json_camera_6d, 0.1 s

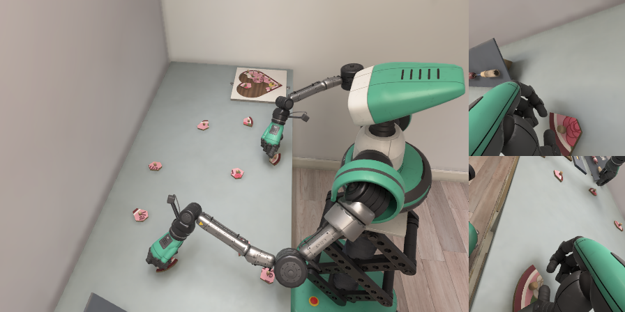R 167 -8 1550, -1 71 70, -46 62 -64, 10, tips 18 29 106, 18 65 108, 7 44 74, -10 40 66, -21 40 59. L -229 340 1192, -2 71 71, 84 -38 40, 10, tips 18 -29 106, 18 -65 108, 6 -44 74, -10 -40 66, -22 -39 59. Base. Camera 1942, 0 -71 -70
{"right": {"position": [0.167, -0.008, 1.550], "rotation": [0.889, 0.329, -0.319, -0.458, 0.621, -0.636], "gripper": 0.010, "thumb": [0.018, 0.029, 0.106], "index": [0.018, 0.065, 0.108], "middle": [0.007, 0.044, 0.074], "ring": [-0.010, 0.040, 0.066], "little": [-0.021, 0.040, 0.059]}, "left": {"position": [-0.229, 0.340, 1.192], "rotation": [-0.548, -0.599, 0.584, 0.836, -0.380, 0.396], "gripper": 0.010, "thumb": [0.018, -0.029, 0.106], "index": [0.018, -0.065, 0.108], "middle": [0.006, -0.044, 0.074], "ring": [-0.010, -0.040, 0.066], "little": [-0.022, -0.039, 0.059]}, "base": [0.000, 0.000, 0.000]}

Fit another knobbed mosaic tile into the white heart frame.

{"right": {"position": [0.172, 0.003, 1.564], "rotation": [0.889, 0.329, -0.319, -0.458, 0.620, -0.637], "gripper": 0.010, "thumb": [0.018, 0.029, 0.106], "index": [0.018, 0.065, 0.108], "middle": [0.007, 0.044, 0.074], "ring": [-0.010, 0.040, 0.066], "little": [-0.022, 0.040, 0.059]}, "left": {"position": [-0.229, 0.348, 1.210], "rotation": [-0.550, -0.599, 0.582, 0.835, -0.380, 0.398], "gripper": 0.010, "thumb": [0.018, -0.029, 0.106], "index": [0.018, -0.065, 0.108], "middle": [0.006, -0.044, 0.074], "ring": [-0.010, -0.041, 0.066], "little": [-0.021, -0.038, 0.059]}, "base": [0.000, 0.000, 0.000]}
